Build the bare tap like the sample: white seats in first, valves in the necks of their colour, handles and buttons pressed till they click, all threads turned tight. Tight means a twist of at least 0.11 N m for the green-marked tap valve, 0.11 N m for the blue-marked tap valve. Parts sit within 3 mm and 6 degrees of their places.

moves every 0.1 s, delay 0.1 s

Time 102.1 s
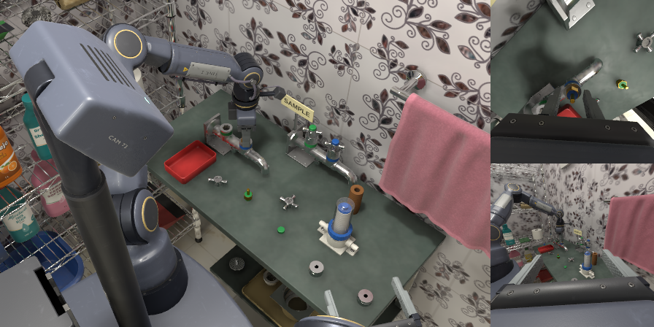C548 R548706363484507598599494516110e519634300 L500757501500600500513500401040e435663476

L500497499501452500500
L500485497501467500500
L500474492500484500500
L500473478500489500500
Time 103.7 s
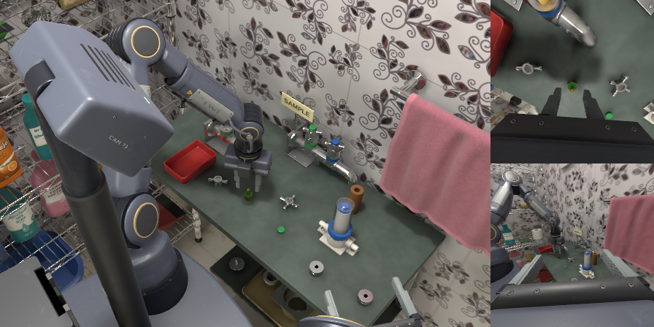C548 R548706363484507598599494516110e519634300 L501767468500600500596500473040e446652466

hold
hold
hold
L499500500
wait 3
L499510500500497500500
L499520500500494500500
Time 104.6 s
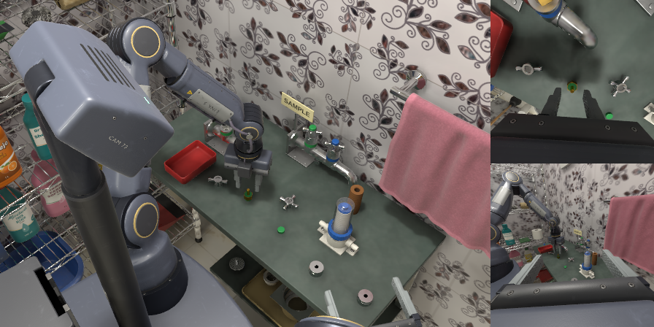C548 R548706362484507598599494516110e519634300 L501769468500600500597500474040e447653467

L499521500500494500500
L499517499
L499510499500499500500
hold
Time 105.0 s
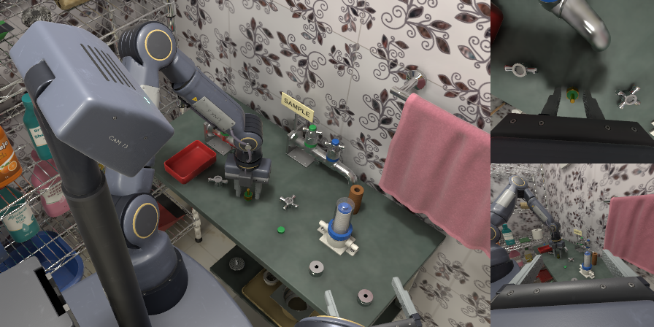C548 R548706363484507598599494516110e519634300 L501776468500600500598500480040e451657469

hold
hold
L500499499500500500478
hold
L499500500
